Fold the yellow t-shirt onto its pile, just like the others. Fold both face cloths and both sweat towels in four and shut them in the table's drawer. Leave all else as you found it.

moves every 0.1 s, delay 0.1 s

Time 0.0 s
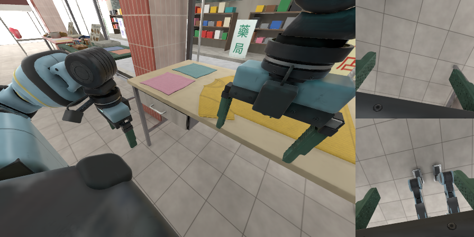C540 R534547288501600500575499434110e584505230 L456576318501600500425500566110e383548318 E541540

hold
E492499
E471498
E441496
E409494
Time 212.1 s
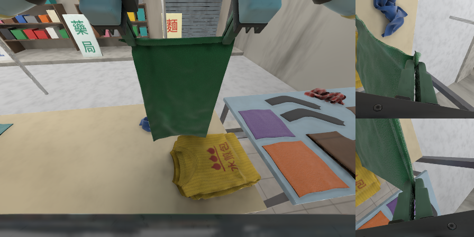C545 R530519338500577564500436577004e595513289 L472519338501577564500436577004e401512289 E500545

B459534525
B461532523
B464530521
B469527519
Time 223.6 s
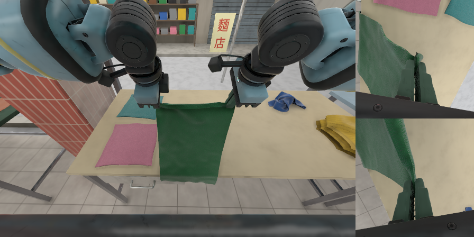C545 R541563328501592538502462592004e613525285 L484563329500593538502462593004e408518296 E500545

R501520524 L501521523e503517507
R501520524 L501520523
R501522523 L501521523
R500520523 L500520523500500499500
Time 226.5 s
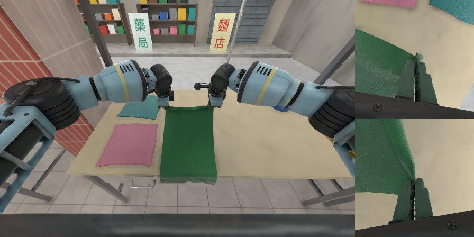C545 R541603374501593536501464593004e595546299 L485603375500593537502463593004e426544306 E500545

R501510523507501500500 L501511522507499499500
R500510523507500500500 L500510523507499500500
R501508523507500500500e491504503 L500509523507500500500
R501509523507500500500 L501510523507500500500
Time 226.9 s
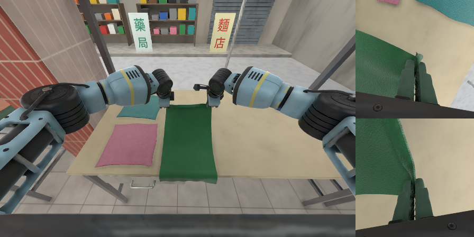C545 R542608385501589546502454589004e590550301 L485608386501589546502454589004e432550306 E500545

R501509523508500499500 L501510523508500500500
R501509521507500499500 L500509521507500500500
R501506517506500500500 L500507516506500499500
R500503511504500500500 L500504511
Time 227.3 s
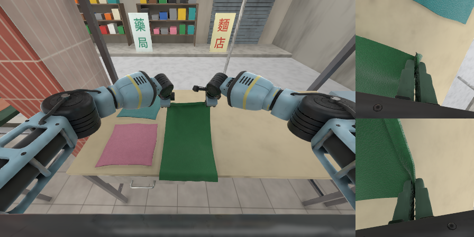C545 R542611394502584554502446584004e586553302 L485611394501585553502447584004e436553306 E500545

R501502505 L500502505502500500500
hold
R500500500501500500500 L500500500501499500500
hold
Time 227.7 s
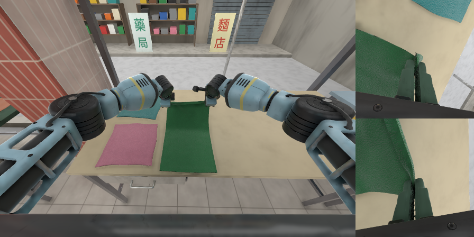C545 R542612397502583556502444583004e585554302 L485612397501583556501444583004e438554306 E500545

L500500500501500500500
hold
hold
hold
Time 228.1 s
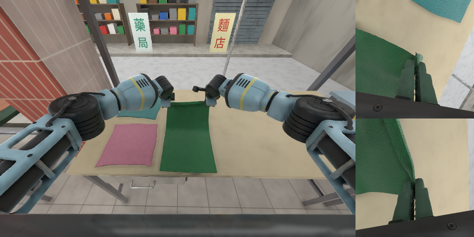C545 R542612397502582557502443582004e585554302 L485612397501582557501443582004e438554306 E500545

hold
L500499501
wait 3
R500497494500500500500 L500497495500500500500
R499493488499500500500 L500493488499500500500e489490501
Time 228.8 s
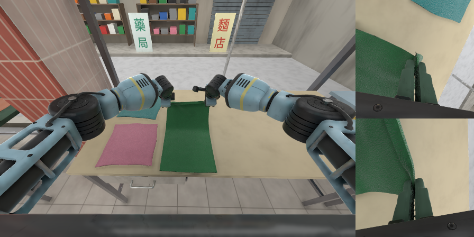C545 R542612397502582557502443582004e585554302 L485612398501582557501443582004e438554306 E500545

R499490481497500500500 L499489481497500501500e484486500
R499489475496500500500 L499488475496500501500e481486500
R499491472496500501500 L499490472495500500500e479488499
R499490473496500501500 L499490473496500500500
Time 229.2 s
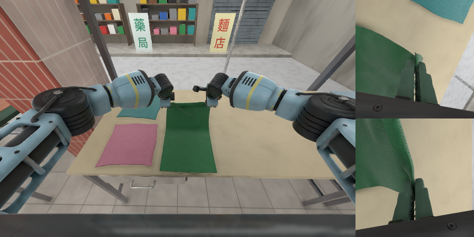C545 R542609389502585553502447584004e591551301 L485608390501584554502446584004e431549306 E500545

R499492472496500500500 L499492472496500500500
R499494471496500500500 L499494471495500500500
R499495470496500500500e514491494 L499494470495501500500
R499495470495500500500 L500495470496501500500
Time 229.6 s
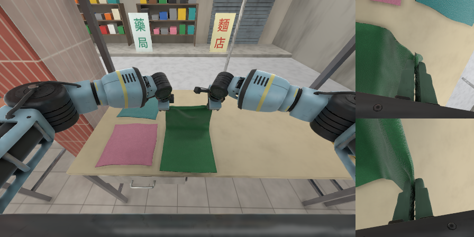C545 R541605376501587549502451587004e598548298 L484605378501587548501452587004e423545305 E500545

R499497470495500500500 L499496471496500500500
R499499471496500500500 L499498471495500501500e490493497
R499503472496500500500 L499503472495500501500e491495498
R499507473496500500500 L499507473496500500500e491499498
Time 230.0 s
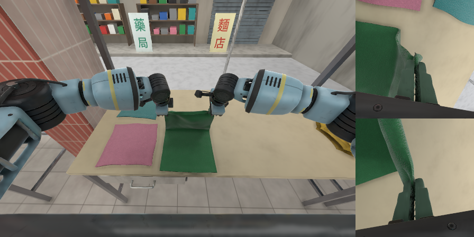C545 R541604363501590544502456590004e604546295 L484604364501590543502457590004e417543304 E500545

R499513473495500500500 L499512473496500500500
R499514474496500500500 L499513474497500500500
R499519474496500500500 L499519474496500500500
R499519475496500500500 L500519475496500500500
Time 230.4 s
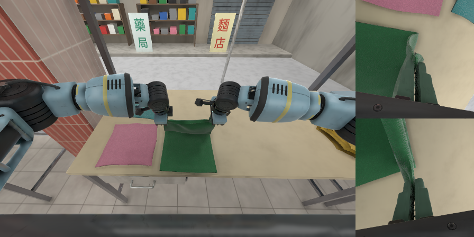C545 R541608351501592539502461592004e608547293 L484608353501592539502461592004e413544303 E500545

R499519476496500500500 L500518476496500500500
R500519477497500500500 L499518477496500500500
R500520478496500500500e503506497 L499519478496500500500
R499519479496500500500e502505498 L499520478496500500500
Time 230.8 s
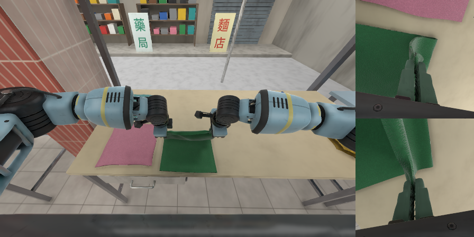C545 R540616340501594534502466594004e610552291 L483616342501594534502466594004e411548302 E500545

R499520479496500500500 L499521479497500500500
R499522479496500500500 L499522480497500500500
R500522481497500500500 L500522481497500500500e501509500
R500523482497500500500 L500522481496500501500
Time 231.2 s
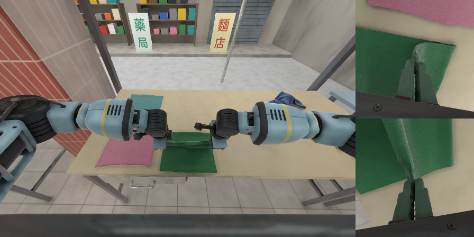C545 R540625331501596529502471596004e611555290 L483625333501596530502470595004e410553302 E500545

R500520486 L500518485
R499514490498500500500 L500514490498500500500
R499507494 L500508495
R500502498
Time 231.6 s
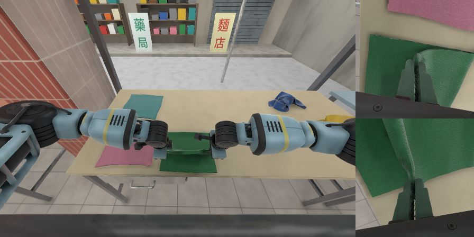C545 R540634325501596526502474596004e611560289 L483634326500597526502474597004e410557301 E500545

hold
hold
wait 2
R501502496499500500500 L500502497
R502505492 L501504494499500500500
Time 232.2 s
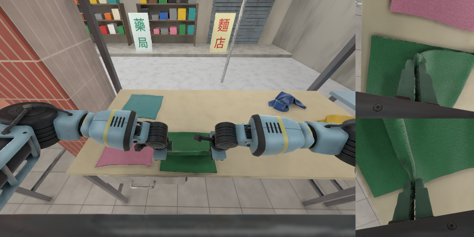C545 R540634324501597526502474597004e611560289 L483634326500597526502474597004e410557301 E500545

R502509488498500500500 L502508492498500500500
R502511486497500500500 L503510491497500500500
R502512485496500500500 L502512490497499500500
R502513486497500500500 L502513490497499500500
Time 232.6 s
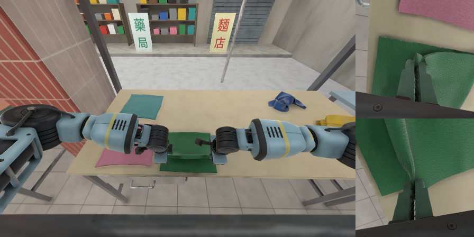C545 R541638319501597523502477597004e612563287 L484638322500597523502477597004e411560301 E500545

R502514487498500500500e501504497 L501513490
R501515489e500505498 L501513491
R500512492e500506498 L501511493
R501510494e500506499 L500509496
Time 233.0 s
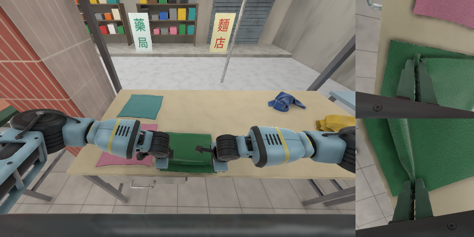C545 R541644314501598521502479598004e613566286 L484644318500598521502479598004e412564301 E500545

R501505497 L500504498
hold
hold
hold
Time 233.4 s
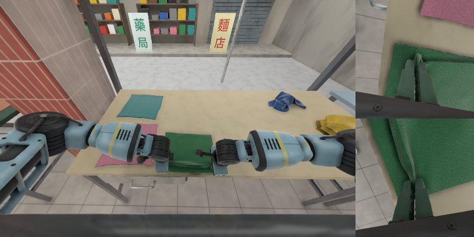C545 R541646313500598521502479598004e613566286 L484645317500598521502479598004e412564301 E500545

R500499499500500500540 L500499500499500500540
R499498499500500500540 L500498499499500500540
R499496498500500500540 L500497499500500500535
R499496498 L500497498
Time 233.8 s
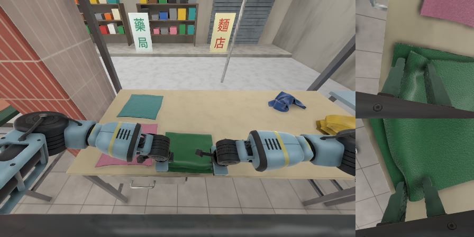C545 R541645312501598521502479598031e613566286 L484645317500598521502479598037e412564301 E500545

R500497498 L500497498
R500498499 L500498499
hold
hold
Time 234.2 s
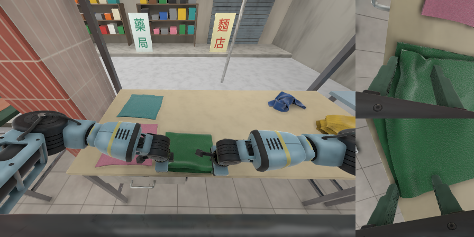C545 R541644312500598521502479598050e613565286 L484644317500598521502479598050e412564301 E500545

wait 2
R500491498 L500491498500501499500
R501482496499499500500 L500482496
R502472496 L498473496
R503467497499500500500 L497468496499500500500e494479501
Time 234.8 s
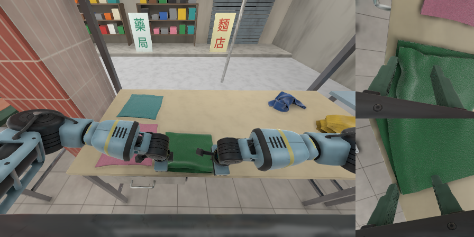C545 R542639311500598520501480598049e615562285 L484638315501598521502479598050e410560301 E500545

R506466500496500500500 L495467498496500500500
R509467503493500500500 L492468501493500501500
R512469507492500500500 L487470504492501501500
R517470511492500500500e510479494 L483470508492500500500
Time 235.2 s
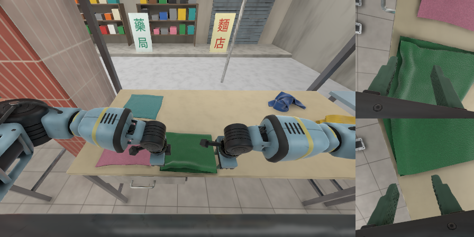C545 R544624311500599514501486599049e619554284 L481624315501599514502486599050e405551300 E500545

R521472516492500501500 L480472512492500500500
R523474519493500500500 L478474515492500500500
R520479518494500500500 L480479514493500500500
R515486514495500500500 L484486512495500500500
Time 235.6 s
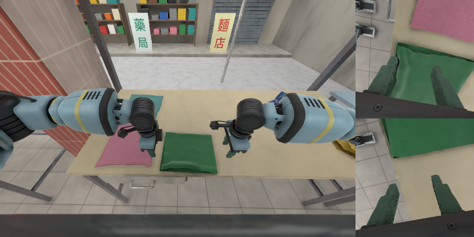C545 R553613317500600504501496600049e622548281 L474613320501600504502496600050e400546298 E500545

R508493508 L491493507
hold
hold
hold
